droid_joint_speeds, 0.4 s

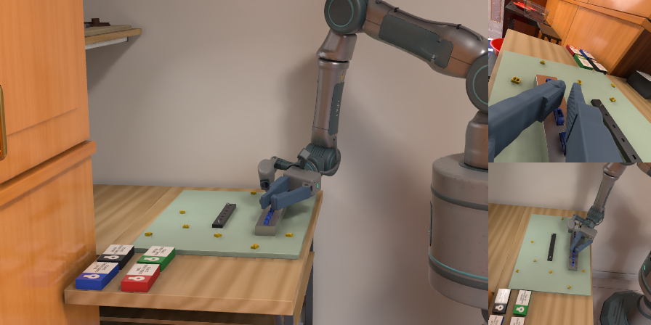R joints 16 64 108 81 78 0, 525 106 67, 15 96 -23, 98 -12 13, 8. Torso joints 222. Base. Camera -243 1725 536, 44 -87 -21, -89 -45 -1

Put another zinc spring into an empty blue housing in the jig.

[-0.20, 0.00, -0.26, 0.12, -0.01, 0.32, 0.90, 0.000, 0.000, 0.000, 0.000]
